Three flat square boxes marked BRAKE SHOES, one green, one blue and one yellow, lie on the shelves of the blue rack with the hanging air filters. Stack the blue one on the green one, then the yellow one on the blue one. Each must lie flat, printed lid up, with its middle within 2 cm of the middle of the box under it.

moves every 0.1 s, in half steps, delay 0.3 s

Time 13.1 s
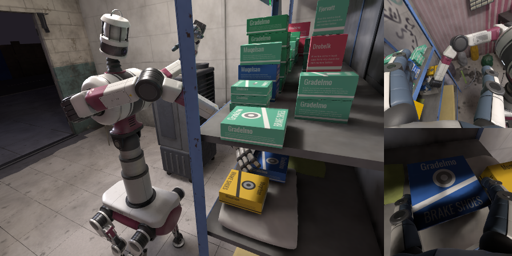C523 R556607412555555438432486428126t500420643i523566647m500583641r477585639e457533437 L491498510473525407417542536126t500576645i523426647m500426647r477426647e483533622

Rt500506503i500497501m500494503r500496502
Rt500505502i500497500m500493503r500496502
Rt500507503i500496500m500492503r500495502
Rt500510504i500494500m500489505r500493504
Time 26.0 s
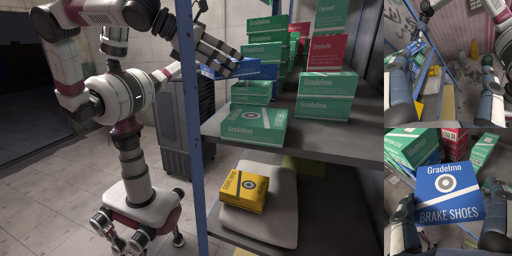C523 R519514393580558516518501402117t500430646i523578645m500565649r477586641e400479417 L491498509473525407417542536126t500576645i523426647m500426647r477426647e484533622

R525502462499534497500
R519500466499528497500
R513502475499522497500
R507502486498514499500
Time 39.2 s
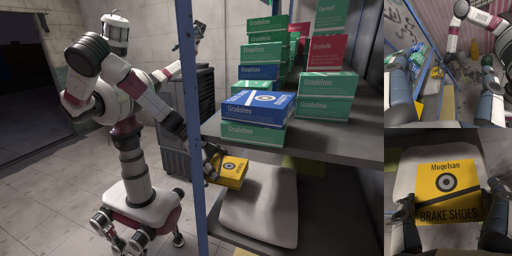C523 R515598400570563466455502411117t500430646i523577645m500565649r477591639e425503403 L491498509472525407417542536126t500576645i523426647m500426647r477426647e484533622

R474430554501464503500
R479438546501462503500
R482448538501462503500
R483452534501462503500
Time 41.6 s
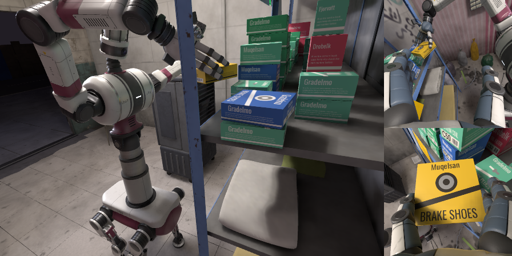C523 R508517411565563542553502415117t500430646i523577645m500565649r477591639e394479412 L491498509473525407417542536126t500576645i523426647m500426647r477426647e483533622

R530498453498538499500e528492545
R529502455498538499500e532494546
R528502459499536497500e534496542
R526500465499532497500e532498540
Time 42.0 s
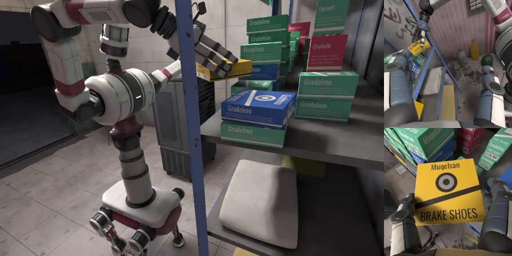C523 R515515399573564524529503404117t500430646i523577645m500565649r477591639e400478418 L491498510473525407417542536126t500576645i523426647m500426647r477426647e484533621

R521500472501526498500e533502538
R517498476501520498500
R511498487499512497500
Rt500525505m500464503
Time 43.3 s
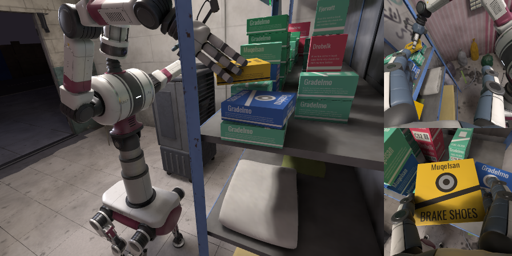C523 R524516386578562497494503400117t500430646i523577645m500565649r477591639e411478431 L491498510473525407417542536126t500576645i523426647m500426647r477426647e483533622

R516498457500532500500
R510500455497532501500
R506504455497532503500
R501508458499530502500
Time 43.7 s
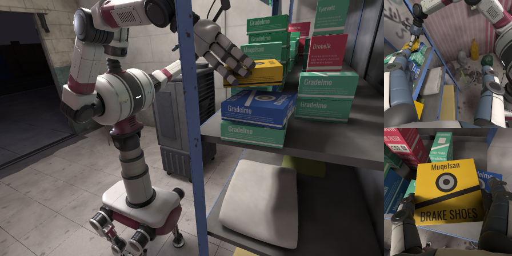C523 R529516377576563482475503403117t500430646i523577645m500565649r477591639e420483434 L491498509473525407417542536126t500576645i523426647m500426647r477426647e483533622

R499512461499526502500
R496514464501522503500
R498514471501520503500
R498514478502516501500
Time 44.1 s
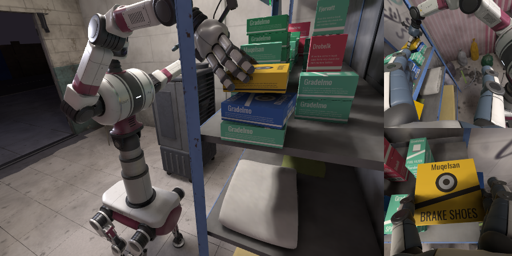C523 R530517367569564466454502411117t500430646i523577645m500565649r477591639e428488437 L491498510473525407417542536126t500576645i523426647m500426647r477426647e483533622

R497512484500510500500
hold
hold
R500500500
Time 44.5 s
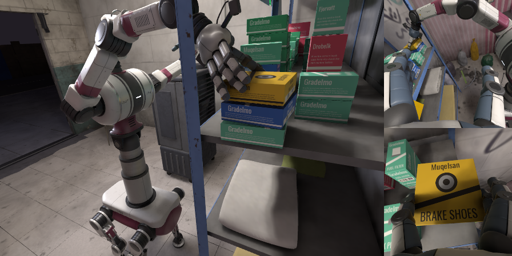C523 R530520362563565458443502418117t500430646i523577645m500565649r477591639e433492437 L491498510473525407417542536126t500576645i523426647m500426647r477426647e483533622

R500500500
hold
Rt500512503m500482503r500498502
Rt500501500m500500501r500501500
R500500500t500499500m500501500
Rt500500501m500502500r500500499
Rr500499501
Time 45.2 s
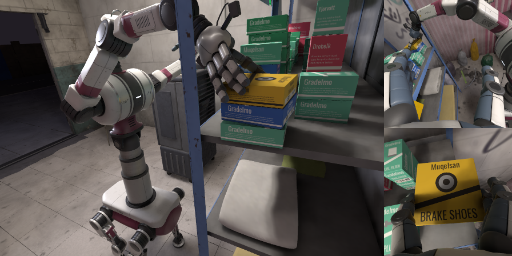C523 R529521361563565457442502418118t500430646i523577645m500565649r477592638e433492437 L491498510473525407417542536126t500576645i523426647m500426647r477426647e484533622

Ri500502499
Rt500502501i500503499m500499501
R503502503r500498501
R503496503498500499500
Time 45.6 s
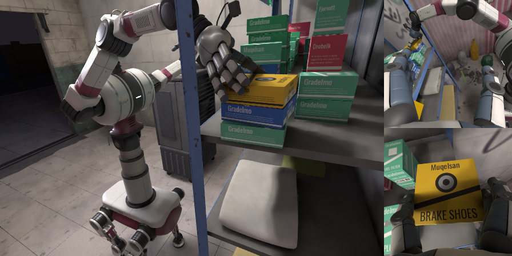C523 R530521361563565457442502418125t500426645i523577645m500569648r477592637e433492437 L491498510473525407417542536126t500576645i523426647m500426647r477426647e483533622

R503486503496500494500t500503502m500498501r500497502
R503476503493500489500t500504502r500496503
R501468503490500486500r500496502
R503470510487496489500t500501500r500504497
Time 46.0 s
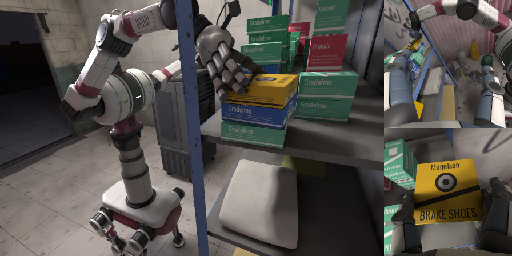C523 R530520361563565457442501418126t500425645i523580644m500569649r477593637e433492438 L491498509473525407417542536126t500576645i523426647m500426647r477426647e483533622

R506476524488488493500t500498499i500507496m500502499r500506496
R507482532489482496500t500497498i500513492m500504498r500510493
R505484538493478495500t500496499i500514492m500504498r500508493
R497486542500474494500t500497499i500511493m500504498
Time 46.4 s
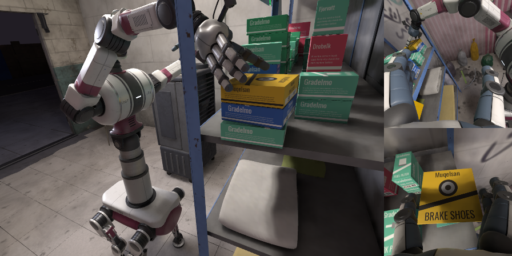C523 R530515362568557454443501418121t500429647i523581644m500568649r477588641e431489441 L491498510473525407417542536126t500576645i523426647m500426647r477426647e483533622

R490488543506472496500i500509493r500504497
R483490547508472496500i500507494r500506495
R475492550510472497500e435468468
R463490555509474499500
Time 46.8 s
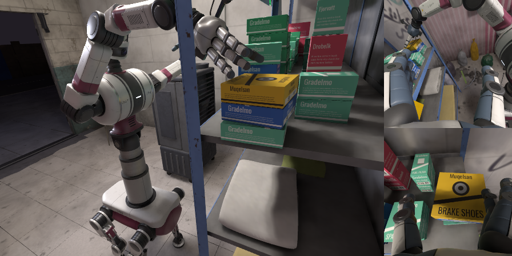C523 R531511370576552462457498410126t500425646i523595635m500572647r477596635e424484441 L491498510472525407417542536126t500576645i523426647m500426647r477426647e484533621

R448488553508476503500i500502499r500503498
R442488547504484506500
R446490536502492507500
R458494523498498506500
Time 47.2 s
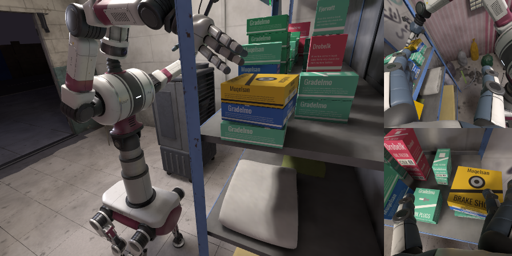C523 R526509381583552480475504403126t500425645i523601630m500574647r477601631e411477436 L491498510472525407417542536126t500576645i523426647m500426647r477426647e483533622

R471496510
R480498503499500504500e498496529
R482498502e516500549
R483498506499502502500e526504563
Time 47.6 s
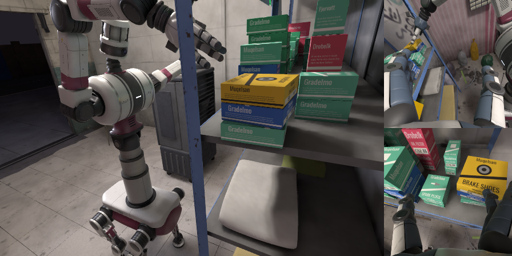C523 R515507389583555487482504402126t500425645i523603629m500574647r477602629e400473439 L491498510472525407417542536126t500576645i523426647m500426647r477426647e484533622

R480496508497504501500e532510569
R482496504497502501500e528512557
R491496501
hold
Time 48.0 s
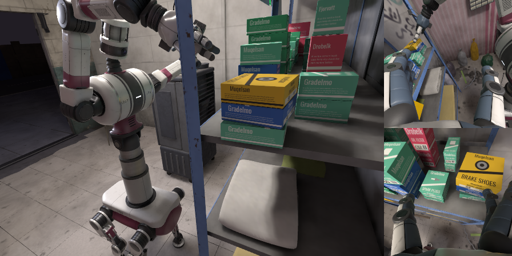C523 R511507390582556486481503402126t500425645i523603629m500574647r477602629e402472448 L491498510473525407417542536126t500576645i523426647m500426647r477426647e483533622

hold
hold
hold
hold
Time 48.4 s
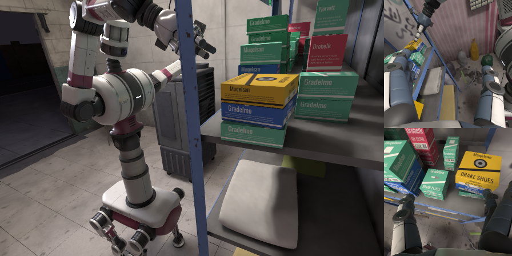C523 R509506390581556485480502402126t500425645i523603629m500574647r477602629e405474456 L491498510473525407417542536126t500576645i523426647m500426647r477426647e484533621

hold
hold
hold
hold
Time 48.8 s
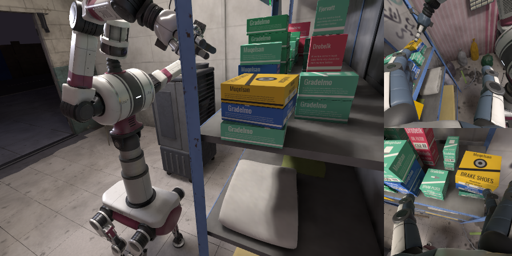C523 R509506390581556485480502402126t500425645i523603629m500574647r477602629e405474455 L491498510473525407417542536126t500576645i523426647m500426647r477426647e484533621

hold
hold
hold
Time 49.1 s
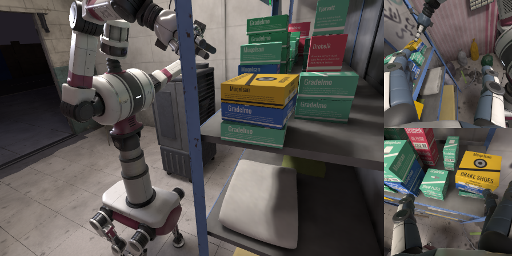C523 R509506390581556485480502402126t500425645i523603629m500574647r477602629e405474455 L491498510473525407417542536126t500576645i523426647m500426647r477426647e484533621

hold
hold
hold
hold
hold
hold
hold
hold
hold
hold
hold
hold
hold
hold
hold
hold
hold
hold
hold
hold
hold
hold
hold
hold
hold
hold
hold
hold
hold
hold
hold
hold
hold
hold
hold
hold
hold
hold
hold
hold
hold
hold
hold
hold
hold
hold
hold
hold
hold
hold
hold
hold
hold
hold
hold
hold
hold
hold
hold
hold
hold
Rr500501499
hold
hold
Rr500501500
hold
hold
Rr500499500
Rr500502499
Rr500503497
Rr500502498
Rr500501499
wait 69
done
